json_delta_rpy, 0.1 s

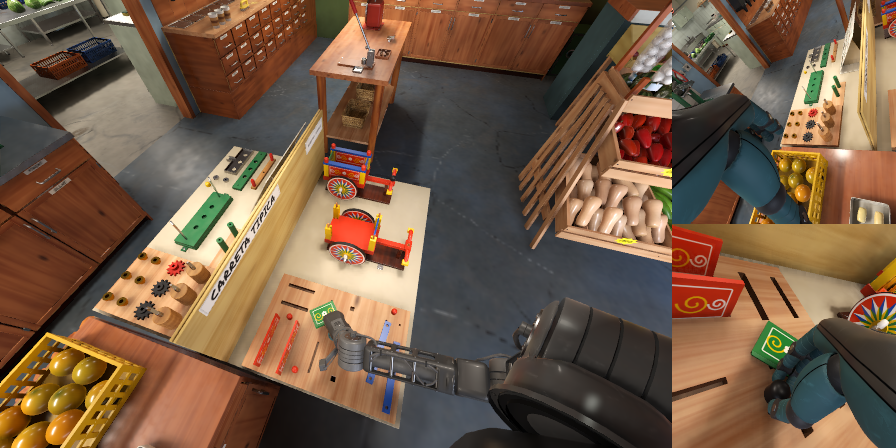R 350 -191 898, 0 1 -100, 90 -43 -1, 16, tips 16 32 124, 24 64 126, 6 62 125, -10 40 63. L 420 401 1542, 0 0 -100, -88 47 0, 96, tips 15 12 123, 21 -106 124, 4 -106 125, -13 -107 122. Base. Head -48 55. Camera 209 -54 1804, 39 -43 -81, -74 -67 0

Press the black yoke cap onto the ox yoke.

{"right": {"position": {"x": 0.0, "y": -2.7, "z": 11.0}, "rotation": {"roll": 0.3, "pitch": -0.4, "yaw": 0.5}, "grip": 0.01, "index": {"index_x": 0.1, "index_y": -1.0, "index_z": -0.1}, "middle": {"middle_x": -0.8, "middle_y": -1.2, "middle_z": 0.5}, "ring": {"ring_x": 0.0, "ring_y": 0.0, "ring_z": -1.3}}}
